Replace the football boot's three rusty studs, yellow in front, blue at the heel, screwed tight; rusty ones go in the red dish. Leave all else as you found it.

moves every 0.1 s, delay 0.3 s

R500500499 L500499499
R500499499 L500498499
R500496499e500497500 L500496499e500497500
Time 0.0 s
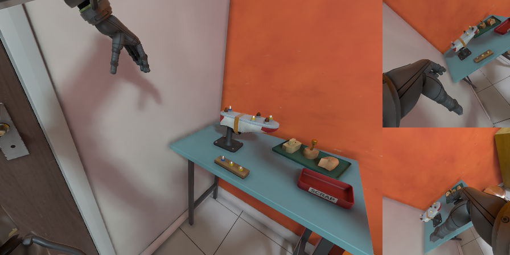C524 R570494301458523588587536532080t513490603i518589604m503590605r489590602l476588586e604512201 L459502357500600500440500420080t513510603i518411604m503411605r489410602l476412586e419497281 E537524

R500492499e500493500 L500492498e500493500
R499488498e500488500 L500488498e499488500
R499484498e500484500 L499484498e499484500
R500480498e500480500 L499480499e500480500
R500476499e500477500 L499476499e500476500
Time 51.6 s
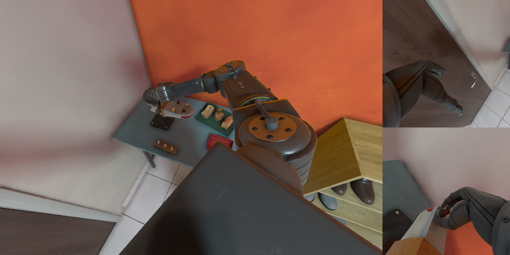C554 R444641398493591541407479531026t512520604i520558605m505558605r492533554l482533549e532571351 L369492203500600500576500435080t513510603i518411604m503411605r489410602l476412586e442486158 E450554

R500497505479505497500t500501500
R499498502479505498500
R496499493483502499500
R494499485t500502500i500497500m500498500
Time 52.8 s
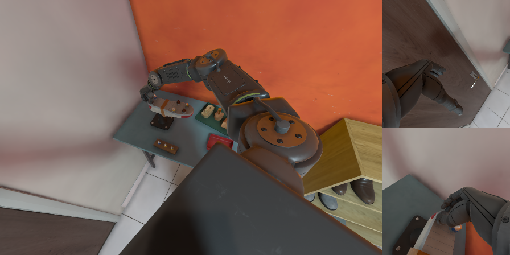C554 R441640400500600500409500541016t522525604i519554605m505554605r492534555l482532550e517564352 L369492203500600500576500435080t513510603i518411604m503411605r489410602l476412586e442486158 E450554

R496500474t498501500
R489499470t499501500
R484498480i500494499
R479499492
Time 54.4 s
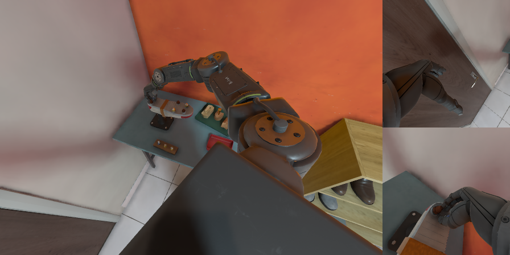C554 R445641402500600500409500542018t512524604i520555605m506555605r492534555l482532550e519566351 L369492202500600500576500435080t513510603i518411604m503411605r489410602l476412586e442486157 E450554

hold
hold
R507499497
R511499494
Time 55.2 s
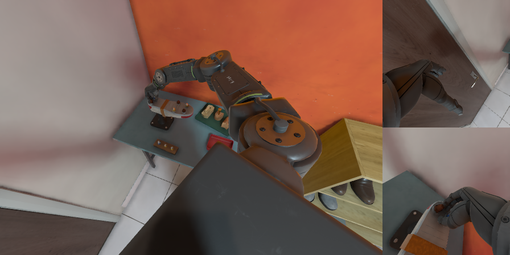C554 R447641402500600500409500542019t513524604i520555605m506555605r492534555l482532550e521565352 L369492202500600500576500435080t513510603i518411604m503411605r489410602l476412586e442486158 E450554

R483499482i500494499
R479499493m502498499
R485499508i499494499m503498499
R499498523i500498500m503499500
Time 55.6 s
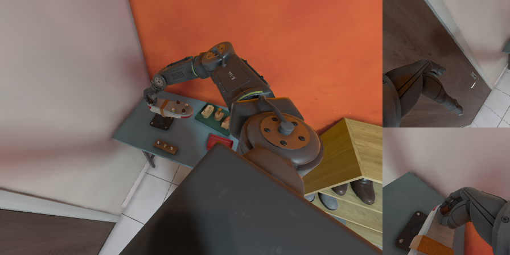C554 R445641396500600501410499543022t513524604i520559606m502557606r492534555l482532550e522560352 L369492202500600499576500435080t513510603i518411604m503411605r489410602l476412586e442486156 E450554

R516499522500499500500i500501500m501500500
R526501512t497503500
R521501497t492505499i500502500
R507501483t495504499e512485504
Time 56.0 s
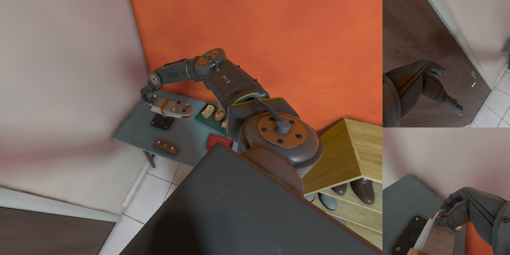C554 R442640401500600500409500542022t518520605i520553605m506555605r492534555l482532550e517564353 L368493202500600500576500435080t513510603i518411604m503411605r489410602l476412586e443487159 E450554

R494499472t499501500
R488498469
R483498481i500495499
R479499493i500494499m501498499
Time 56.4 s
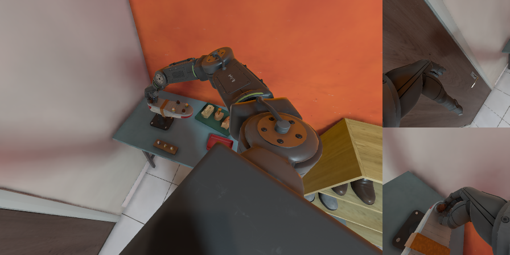C554 R446641399499600500409499542020t512524604i520559606m506555605r492534555l482532550e521563351 L369492203500600499576500435080t513510603i518411604m503411605r489410602l476412586e441486157 E450554

R484498509m503498500
R498498522m502499500
R516499521i500501500m501500500
R526500511
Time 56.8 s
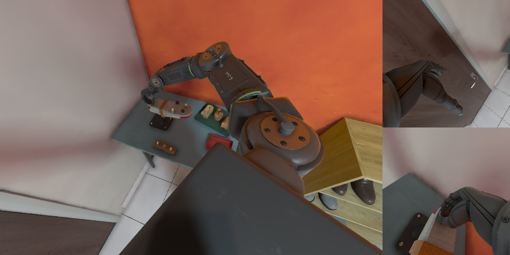C554 R441641395500600500409500543019t512523605i520555605m504555605r492534555l482532550e519560351 L369491202500600499576500435080t513510603i518411604m503411605r489410602l476412586e441486156 E450554

R521501497t493507498
R507500483e512484504
R495500473t499501499
R488498470t500499500
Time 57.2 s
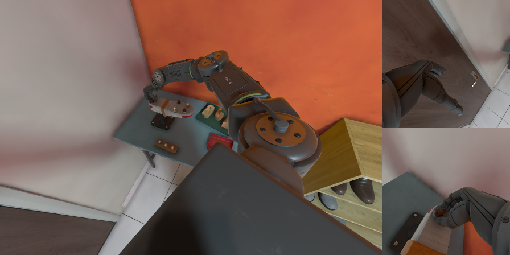C554 R446640402500600500409500542020t514522605i520555605m505555605r492534555l482532550e519565353 L368492203500600500576500435080t513510603i518411604m503411605r489410602l476412586e443486159 E450554

R483498481i499495500
R479499493t501499501
R484498509i499495500m504498500
R500498525i500499499m503499500
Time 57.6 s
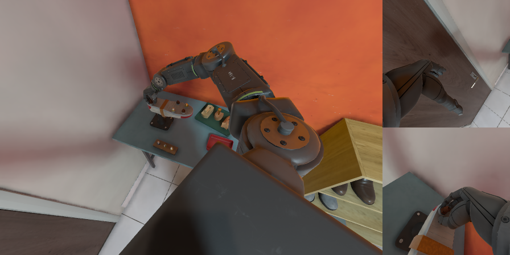C554 R445641396500600501410499543021t512524604i521558606m502557605r492534555l482532550e521560352 L369492202500600499576500435080t513510603i518411604m503411605r489410602l476412586e442486156 E450554

R517499522i500501500m501500500
R527501512
R521501497t492506499
R507501483t495504499e511485504
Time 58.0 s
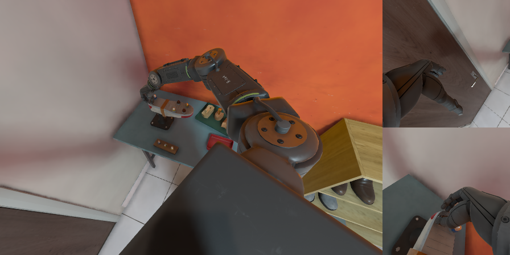C554 R442640401500600500409500542022t518519605i520553605m506555605r492534555l482532550e517564353 L368492202500600500576500435080t513510603i518411604m503411605r489410602l476412586e443487159 E450554

R494499472t499501499
R488498470
R483498481t501499500i501495499
R478499493i500494499m502498500
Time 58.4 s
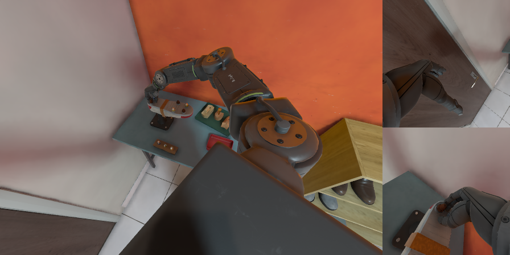C554 R446641399499600500409499542020t512524604i519559606m506555605r492534555l482532550e521563351 L369492203500600499576500435080t513510603i518411604m503411605r489410602l476412586e441486157 E450554

R484498509i500494498m504498500
R497498523i500498499
R510499523i500501500
R516501516t497505500
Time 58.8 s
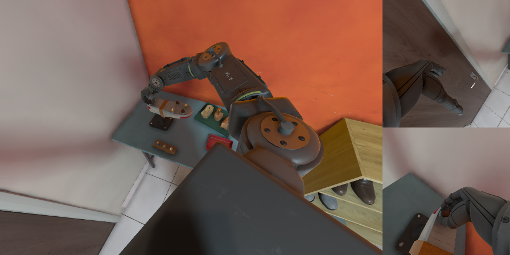C554 R441641395500600500409500542019t513523604i520555605m505555605r492534555l482532550e518560351 L369492202500600499576500435080t513510603i518411604m503411605r489410602l476412586e441486156 E450554

Rt492508499m499500500
Rt492509498
Rt497504499
Rt500500499
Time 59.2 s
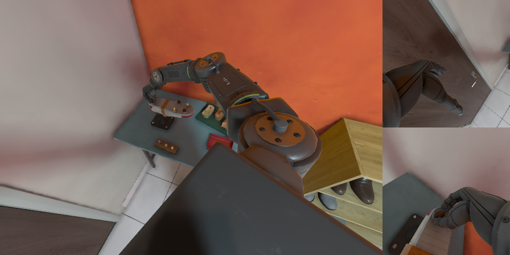C554 R444641403500600500409500542024t516518605i520555605m506555605r492534555l482532550e517566352 L368493203500600500576500435080t513510603i518411604m503411605r489410602l476412586e443486159 E450554

R500497496t502498500
hold
Rt501499501
hold
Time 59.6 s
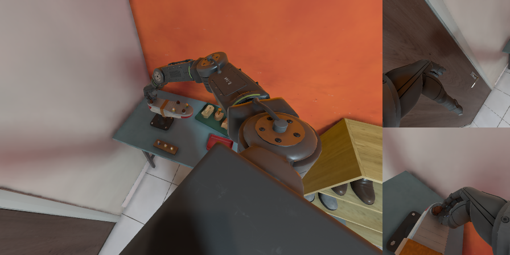C554 R444641403500600500409500542017t511525604i520555605m505555605r492534555l482532550e518566351 L369492202500600500576500435080t513510603i518411604m503411605r489410602l476412586e442486157 E450554

hold
hold
R508499497
R513499493
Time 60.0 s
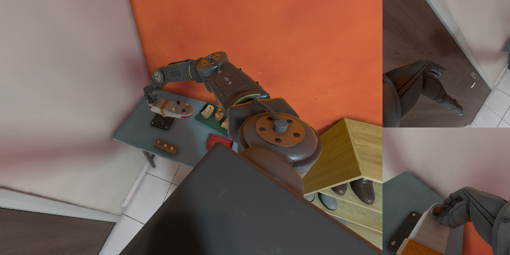C554 R444641403500600500409500542019t513523605i520555605m505555605r492534555l482532550e518566351 L369492203500600500576500435080t513510603i518411604m503411605r489410602l476412586e442486158 E450554

R509499486
R500498479e507485503
R492499473i500499500
R488499471i500495499
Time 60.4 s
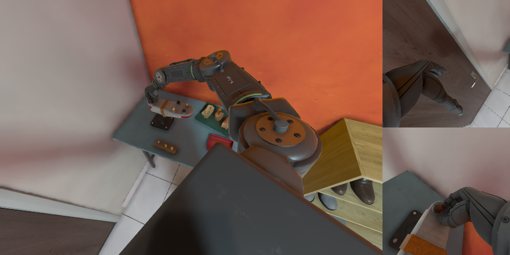C554 R447641402500600500409500542019t513523605i520555605m505555605r492534555l482532550e520565352 L369492202500600500576500435080t513510603i518411604m503411605r489410602l476412586e442486158 E450554

R483499482i500495499
R479499494i499494499
R485499509i499495499
R500498525i500499500m503498500
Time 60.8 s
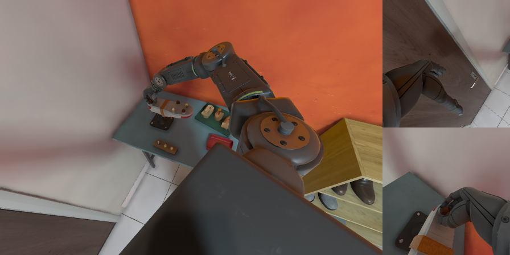C554 R445641396500600501410499543022t513523605i520558606m502557606r492534555l482532550e522560352 L369492202500600499576500435080t513510603i518411604m503411605r489410602l476412586e442486156 E450554

R517499522500500500500i500501500m501500500
R527501512t497503499i500502500
R521501497t492506499
R507501483t495504499e511485504
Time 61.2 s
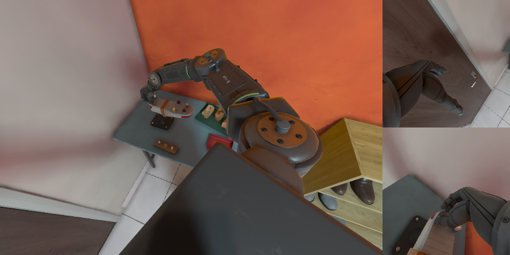C554 R442640401500600500409500542022t518519605i520553605m506555605r492534555l482532550e517564353 L368493202500600500576500435080t513510603i518411604m503411605r489410602l476412586e443487159 E450554

R494499472t499501500
R488498470
R483498481i500495500
R479499493i500494500m501498499
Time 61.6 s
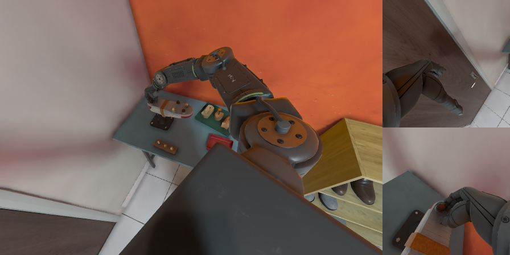C554 R446641399500600500409499542020t512524605i520559606m506555605r492534555l482532550e521563351 L369492203500600499576500435080t513510603i518411604m503411605r489410602l476412586e442486157 E450554

R485498509m503498500
R499498523m502499500
R516499522i500501500m501500500
R526500512
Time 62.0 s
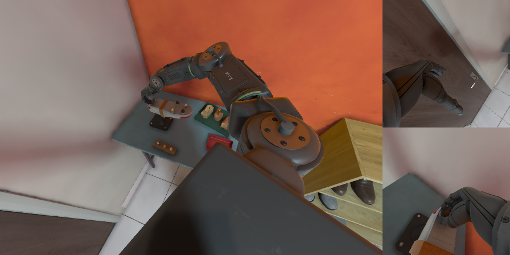C554 R441641395500600500410500543019t512524605i520555606m504555605r492534555l482532550e518560351 L369492202500600499576500435080t513510603i518411604m503411605r489410602l476412586e441486156 E450554

R520501496t493507499
R507500482t497504499e513483504
R495499472t500501499
R488498470i500497499
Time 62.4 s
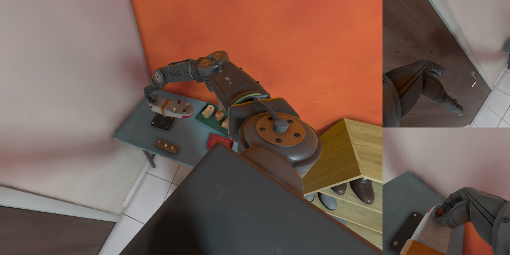C554 R446641403500600500409500542020t513522605i520555606m505555605r492534555l482532550e519565352 L368493203500600500576500435080t513510603i518411604m503411605r489410602l476412586e443486158 E450554

R483499482t501499500
R478499494i500494498
R485499510m504498499
R498498524i500498500m503499500
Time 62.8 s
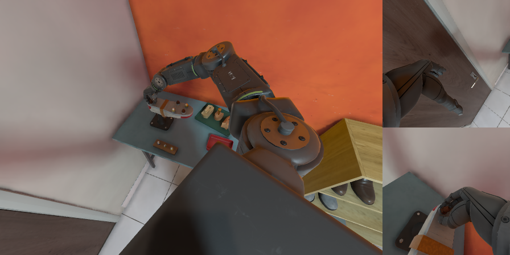C554 R445641396500600501410499543021t512524604i520559606m502558606r492534555l482532550e522560352 L369492202500600499576500435080t513510603i518411604m503411605r489410602l476412586e442486156 E450554

R511499524i500501501m501500500
R515500516
R513501509t492507499
Rt492509498
